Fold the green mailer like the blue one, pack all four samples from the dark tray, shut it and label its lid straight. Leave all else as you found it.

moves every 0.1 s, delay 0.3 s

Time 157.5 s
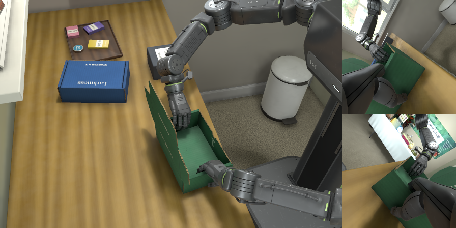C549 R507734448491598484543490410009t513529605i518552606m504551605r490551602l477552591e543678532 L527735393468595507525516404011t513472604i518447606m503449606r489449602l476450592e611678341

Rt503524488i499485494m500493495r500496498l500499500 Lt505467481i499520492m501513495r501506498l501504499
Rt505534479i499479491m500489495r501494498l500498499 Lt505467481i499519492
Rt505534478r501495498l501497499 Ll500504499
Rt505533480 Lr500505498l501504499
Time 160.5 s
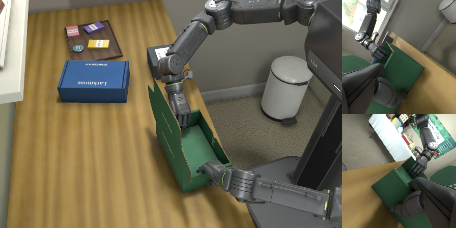C549 R508734448491598485543490410003t514533604i520549605m503548605r489548602l477548592e543678531 L526736393468595506525515404005t512470604i518452604m503452605r490452602l476452592e610678342

R499501499t501533480i497480490m501492496l501497499 L499501499500500500500t501494498
hold
hold
hold
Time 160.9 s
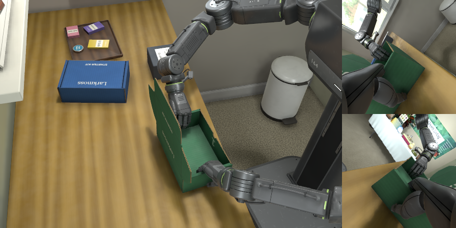C549 R508734448491598485543490410003t514533604i520549605m503548605r489548602l477547592e543678531 L526736393469595507525515404006t512471604i518452605m503453605r489452602l477452592e609679342

Ri501481491
Rt500521490i501488495m500495498r501498499l501498500 Lt500496499i500501500m500501500
Rt500504499i500498500m500499500r500499500l501500500 L503503500t500499500i500501500m500501500l500501500
Rt500499500i500501500m500501500r500501500l500501500 L504504500499500501500t500501500i500499500m500499500r500499500l500499500
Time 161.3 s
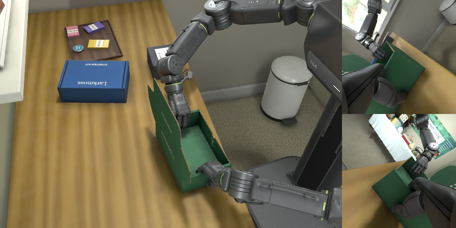C549 R507734448491598485543490410003t513533604i516549605m504549605r489548602l476547592e543678532 L526736393469595507525515404007t512471604i518452605m503452605r489452602l477452592e610678342

Rt500499500i499502500m500502500r500502500l500502500 L505504500498500501500t500502500i500498500m500498500r500498500l500498500
Rt500499499i500502499m500502499r500502500l500502500 Lt500502500i500497500m500497500r500497500l501498500
Rt500498500i500502500m500503500r500503500l500503500 L504502500t500503500i500497500m500497500r500497500l501498500
Rt500492500i500506500m500506500r500506500l500508500 L503501500499500500500t500503500i500497500m500495500r500495500l500495500
Ri501507500l500506500 L502498500499501498500i500497500r500495500l500494499
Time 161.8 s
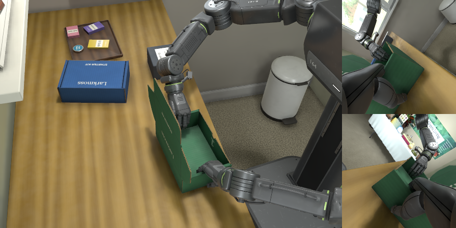C549 R507734448491598485543490410008t513530604i516551605m504550605r489550602l477549592e543678532 L526736393469595506525515404010t512473604i518450605m503451605r489451602l477450592e610678342

R500499499500499500500t500495500i502504500m500503500l500505500 L501495500499501495500
R499499499i502500500m499500500 L499493500500502489500l500496500
R498499498500498500500i501497500 L498492500501502487500i500499500l500498500
L499494501501501491500
